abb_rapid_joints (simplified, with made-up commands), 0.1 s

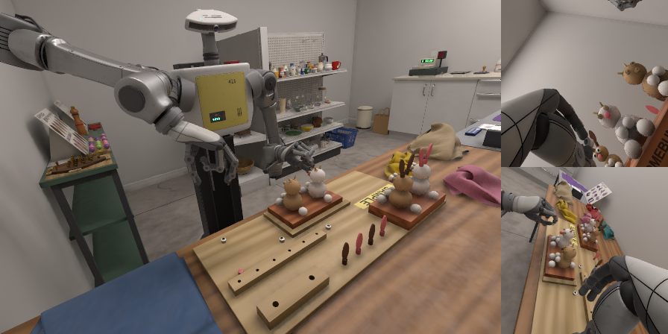R joints 111 88 -115 129 110 -31 -12, 536 -267 204, 0 0 -100, 49 87 0, 55, tips 13 15 134, 26 86 136, 7 86 136, -11 44 71. L joints -8 15 -40 118 -87 -39 63, 510 106 105, 90 21 -37, -42 31 -85, 2, tips 17 -37 122, 19 -63 124, 7 -47 76, -11 -44 67. Torso joints 677. Base. Camera 1024 -452 441, -79 47 -39, 55 83 -9
T_ROB_R: MoveAbsJ [110.9,88.4,-115.1,129.0,110.0,-31.1,-12.3], v10, fine, tool0;
T_ROB_R: g_MoveTo 54.8;
T_ROB_R: Set_thumb [12.8,15.3,134.3];
T_ROB_R: Set_index [25.5,86.1,135.7];
T_ROB_R: Set_middle [6.8,86.5,135.9];
T_ROB_R: Set_ring [-10.8,43.7,71.1];
T_ROB_L: MoveAbsJ [-7.8,15.2,-39.8,118.3,-87.5,-39.0,63.2], v10, fine, tool0;
T_ROB_L: g_MoveTo 2.1;
T_ROB_L: Set_thumb [17.4,-36.7,122.2];
T_ROB_L: Set_index [18.9,-63.1,123.8];
T_ROB_L: Set_middle [7.2,-47.0,76.3];
T_ROB_L: Set_ring [-10.6,-44.3,67.5];
Set_torso [677.1];
Set_base [0.0,0.0,0.0];

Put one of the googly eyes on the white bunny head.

T_ROB_R: g_MoveTo 54.9;
T_ROB_R: Set_thumb [12.6,14.8,134.3];
T_ROB_R: Set_index [25.5,85.8,135.7];
T_ROB_R: Set_middle [6.8,86.1,135.9];
T_ROB_R: Set_ring [-10.8,43.7,71.2];
T_ROB_L: MoveAbsJ [-3.8,18.1,-41.2,113.6,-101.0,-40.9,76.2], v200, fine, tool0;
T_ROB_L: g_MoveTo 0.0;
T_ROB_L: Set_thumb [17.4,-37.9,121.4];
T_ROB_L: Set_index [18.9,-61.8,122.6];
T_ROB_L: Set_middle [7.1,-46.9,77.0];
T_ROB_L: Set_ring [-10.6,-44.3,67.4];
Set_base [-0.1,0.0,0.0];
